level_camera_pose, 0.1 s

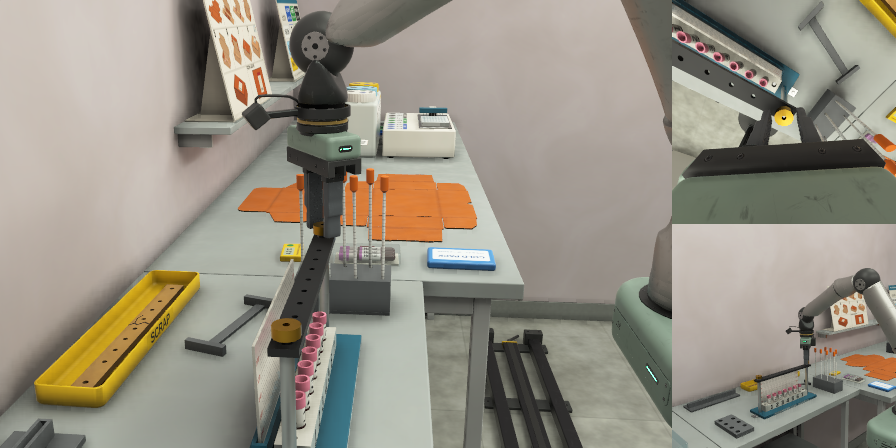R -17 265 852, 0 100 0, -50 0 87, 36. Camera 442, 0 30 95, 100 0 0
R496566463500600500450500587036

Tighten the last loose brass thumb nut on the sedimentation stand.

R496566463500600500450500587040
